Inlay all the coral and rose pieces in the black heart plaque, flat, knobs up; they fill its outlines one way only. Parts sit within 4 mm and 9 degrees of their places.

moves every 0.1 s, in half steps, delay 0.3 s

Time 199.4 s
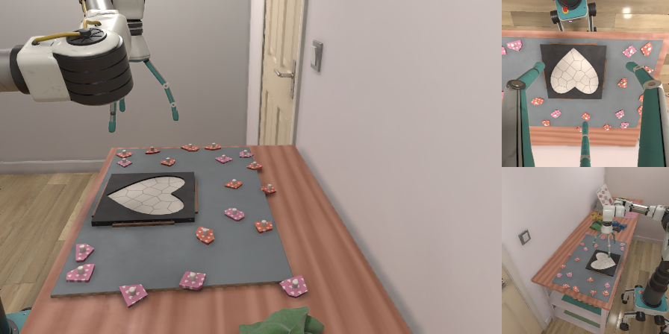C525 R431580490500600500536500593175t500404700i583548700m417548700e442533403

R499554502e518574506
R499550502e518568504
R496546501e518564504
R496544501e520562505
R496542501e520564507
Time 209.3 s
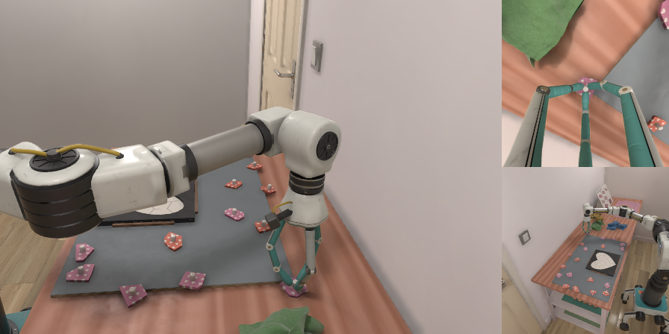C525 R528627397500600500474500597010t500489700i510506700m490506699e441561363

R495478503
R487454507502494499500t500507498i492495497
R476434517502484499500i492494497
R449432534501464498500e489476474
R423444553501446498500e479482458
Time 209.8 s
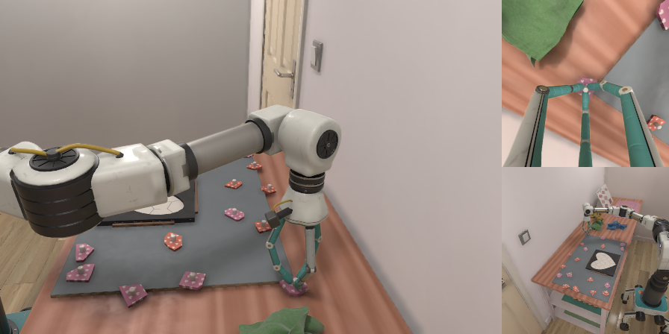C525 R527625398500600500474500597007t500491698i509506699m491506699e441560362

R400464568501428498500e475490451
R388480577501420498500
R381490583501414498500i490494496m509495496
R379494584499412498500t500508498i489493496m510494496
R379496584499412498500t500507498i490494496m509495496
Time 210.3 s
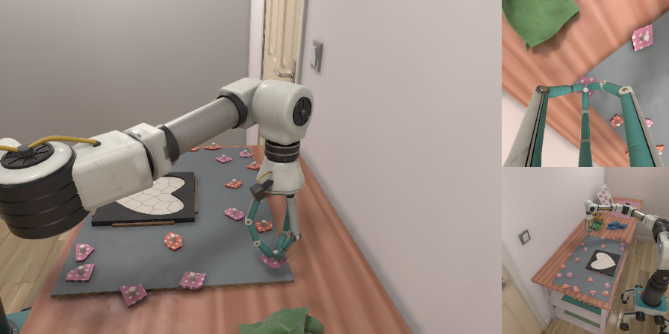C525 R513615408502600501441500581007t500491699i509505699m491506699e437557354

R379498584499412498500t500508497i489493495m510495496
R379498584501412498500t500506498i491494497m508496497e493502489
R380498586501412498500e497500495
R380498586501412498500
R380498586499412496500i491494496
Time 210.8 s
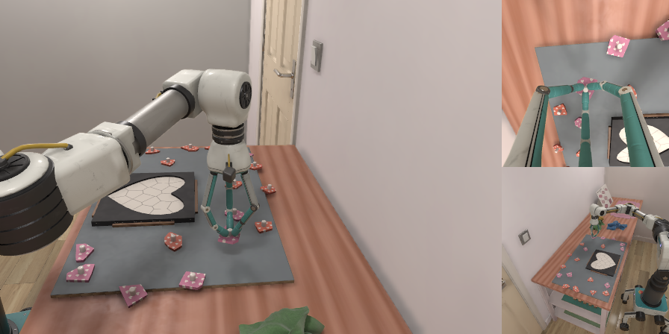C525 R490615424503600502405502533007t500491699i509505699m491506699e434558349

R380498586499412496500
R379498584499412496500
R379498584499412496500
R379498584498412494500e523498539
R383500583498414494500e526498543
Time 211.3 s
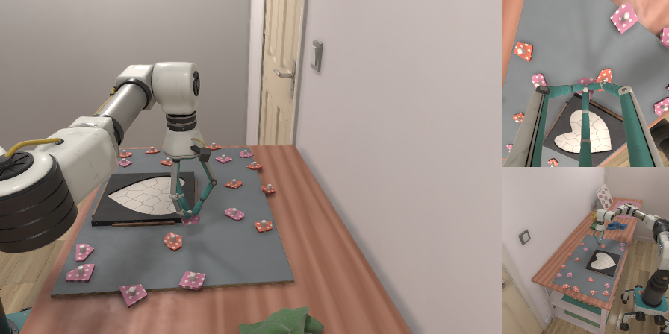C525 R466615441505600504404505472007t500491699i509505699m491506699e436558352

R389504579498418494500e526498553
R406514566499432496500
R427522551499448498500
R452528531499466498500
R474528517
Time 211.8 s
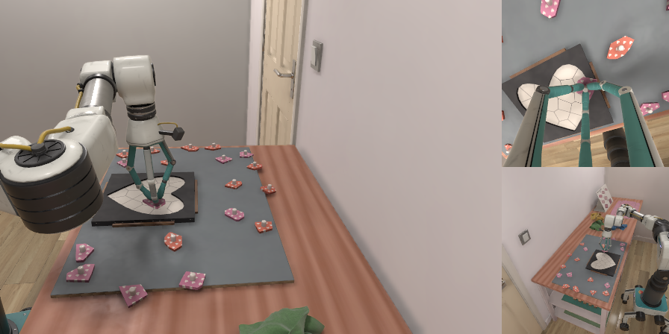C525 R444616457506600506435508425007t500491699i509505699m491506699e441558363

R487520507
R495514503
hold
hold
hold
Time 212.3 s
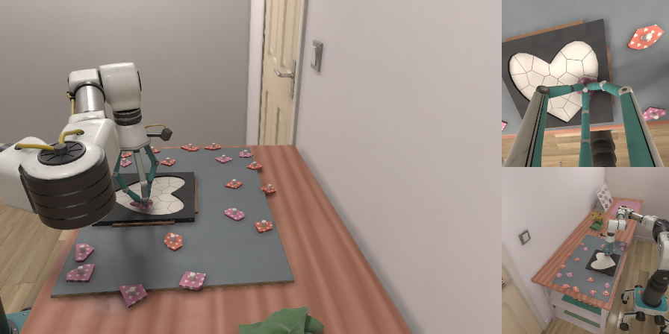C525 R438621461506600506447509416007t500491699i509505699m491506699e443561366

hold
R498500501504504499500
R501504502507506496500
R499508502
R499510502
R496510499
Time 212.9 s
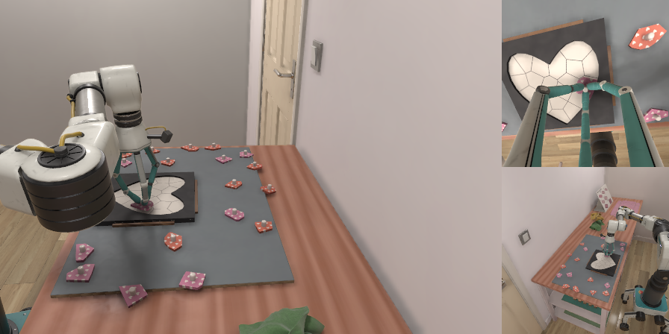C525 R439622461506599508446510417007t500491699i509505699m491506699e442562365

R495506497
R493504498
R495502497
R496502499
hold
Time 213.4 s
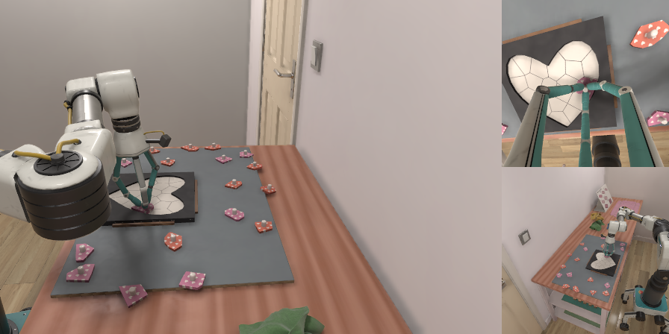C525 R439624461508599510445512417007t500491699i509505699m491506699e442563364

hold
Rt500505499i493495497m506497498
R498500501t500502499i498498499m502499499
Rt500499500i501500500m499500500
Rt500499500i501501500m499501500
R498498501t500498500i502501500m498501500
R497494503t500498500i502502500m498502500
R497488503t500496500i504503500m496503500
R497480503t500497500i503502500m498502500
R497466505t500492500i506504500m493503500
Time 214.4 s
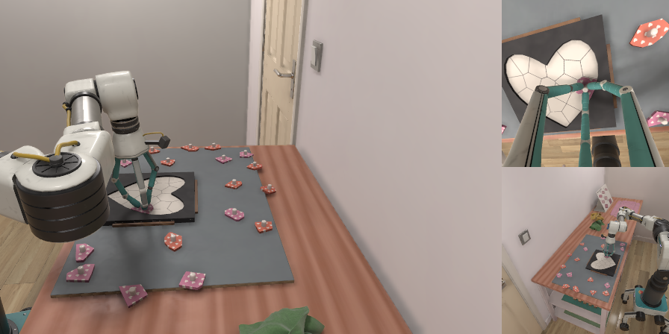C525 R438624460508599510445512417011t500488699i510506699m489506699e441564363

R500454515t500488500i510506500m489506500
R499452542498502501500m491505500
R501460572497502503500
R500472601497500503500e535478607
R501484620495500503500
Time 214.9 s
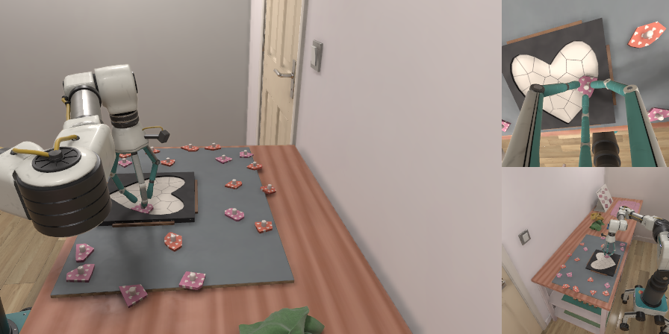C525 R439618462508599510445512418039t500474699i522513699m477513699e443560366

R499492631
R500496634497500503500
R500498634497500503500
R500498634497500503500
R499498635497500503500
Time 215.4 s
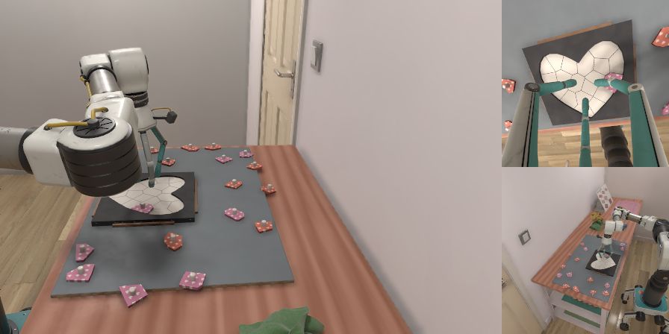C525 R439615482505600507444508418041t500473699i523514699m476514699e449557391

R499498635497500503500e488490636
R501498636497500503500e480488634
R500498634497500503500
R501498630497500503500
R499500622
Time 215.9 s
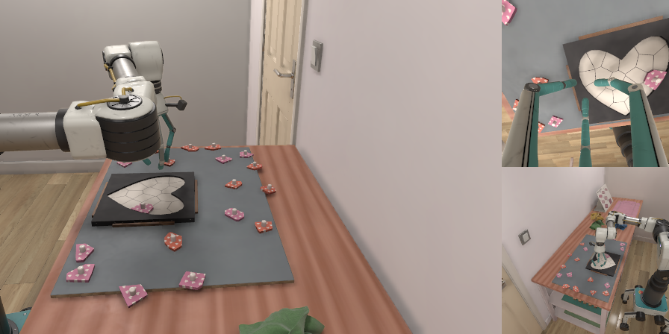C525 R439615509502600503444504417041t500473699i523514699m476514699e448555419

R499500599498500501500
R498502571
R499502542
R499504521500500500500
hold
